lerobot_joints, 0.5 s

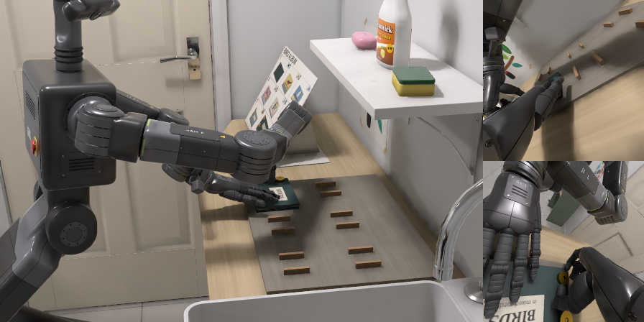R joints 81 24 -80 71 113 -88 -91, 481 -74 803, 0 1 -100, -71 70 0, 17, tips 17 24 107, 17 70 108, 7 43 74, -10 40 66, -21 39 59. L joints 65 -7 -94 100 9 -97 89, 383 -178 769, 21 -5 -98, -95 20 -22, 30, tips 56 -104 74, 26 -144 96, 5 -154 102, -18 -145 97, -40 -123 85. Torso joints 216. Base. Camera -217 -1505 1560, 38 83 -40, 90 -43 -3
{"right_j1.pos": 81.2, "right_j2.pos": 24.4, "right_j3.pos": -80.2, "right_j4.pos": 71.1, "right_j5.pos": 112.8, "right_j6.pos": -88.3, "right_j7.pos": -91.0, "right_grip.pos": 18, "right_thumb_x.pos": 17.1, "right_thumb_y.pos": 24.2, "right_thumb_z.pos": 106.5, "right_index_x.pos": 17.5, "right_index_y.pos": 69.9, "right_index_z.pos": 107.5, "right_middle_x.pos": 6.6, "right_middle_y.pos": 43.2, "right_middle_z.pos": 74.0, "right_ring_x.pos": -9.6, "right_ring_y.pos": 40.2, "right_ring_z.pos": 65.7, "right_little_x.pos": -21.1, "right_little_y.pos": 38.7, "right_little_z.pos": 59.4, "left_j1.pos": 64.9, "left_j2.pos": -7.5, "left_j3.pos": -94.5, "left_j4.pos": 99.8, "left_j5.pos": 8.8, "left_j6.pos": -97.3, "left_j7.pos": 89.4, "left_grip.pos": 31, "left_thumb_x.pos": 56.0, "left_thumb_y.pos": -104.0, "left_thumb_z.pos": 74.0, "left_index_x.pos": 26.3, "left_index_y.pos": -143.7, "left_index_z.pos": 96.4, "left_middle_x.pos": 4.5, "left_middle_y.pos": -153.5, "left_middle_z.pos": 101.6, "left_ring_x.pos": -18.1, "left_ring_y.pos": -145.4, "left_ring_z.pos": 97.0, "left_little_x.pos": -39.9, "left_little_y.pos": -122.7, "left_little_z.pos": 85.3, "t1.pos": 215.6, "forward.pos": 0.0, "left.pos": 0.0, "turn_left.pos": 0.0}

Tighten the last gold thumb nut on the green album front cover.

{"right_j1.pos": 81.0, "right_j2.pos": 24.9, "right_j3.pos": -80.0, "right_j4.pos": 71.5, "right_j5.pos": 112.6, "right_j6.pos": -87.1, "right_j7.pos": -89.4, "right_grip.pos": 10, "right_thumb_x.pos": 17.1, "right_thumb_y.pos": 28.2, "right_thumb_z.pos": 106.6, "right_index_x.pos": 17.4, "right_index_y.pos": 62.5, "right_index_z.pos": 107.5, "right_middle_x.pos": 6.6, "right_middle_y.pos": 43.6, "right_middle_z.pos": 73.3, "right_ring_x.pos": -9.6, "right_ring_y.pos": 40.2, "right_ring_z.pos": 65.0, "right_little_x.pos": -20.9, "right_little_y.pos": 39.1, "right_little_z.pos": 59.3, "left_j1.pos": 64.3, "left_j2.pos": -7.2, "left_j3.pos": -93.2, "left_j4.pos": 98.6, "left_j5.pos": 12.2, "left_j6.pos": -96.2, "left_j7.pos": 88.0, "left_grip.pos": 15, "left_thumb_x.pos": 56.0, "left_thumb_y.pos": -103.4, "left_thumb_z.pos": 74.4, "left_index_x.pos": 26.2, "left_index_y.pos": -143.6, "left_index_z.pos": 96.6, "left_middle_x.pos": 5.4, "left_middle_y.pos": -128.5, "left_middle_z.pos": 122.0, "left_ring_x.pos": -18.1, "left_ring_y.pos": -145.2, "left_ring_z.pos": 97.2, "left_little_x.pos": -40.0, "left_little_y.pos": -122.4, "left_little_z.pos": 85.8, "t1.pos": 215.1, "forward.pos": 0.1, "left.pos": 0.0, "turn_left.pos": 0.0}
